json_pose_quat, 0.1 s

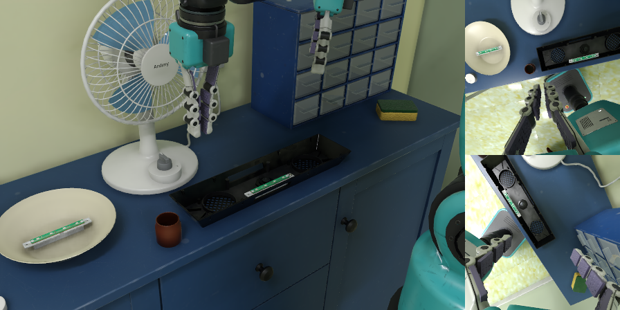R 439 -261 232, 7 8 -99, 46 -88 -4, 116. L 473 86 234, 7 -1 -100, -34 -94 -1, 9. Camera 37 644 599, 48 -71 -52, -83 -56 0
{"right": {"position": [0.439, -0.261, 0.232], "rotation": [0.031, -0.970, -0.238, -0.042], "gripper": 0.116}, "left": {"position": [0.473, 0.086, 0.234], "rotation": [0.001, -0.984, 0.174, -0.036], "gripper": 0.009}}

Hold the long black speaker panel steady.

{"right": {"position": [0.424, -0.278, 0.203], "rotation": [0.047, -0.928, -0.363, -0.066]}, "left": {"position": [0.456, 0.012, 0.210], "rotation": [-0.009, -0.963, 0.263, -0.053]}}
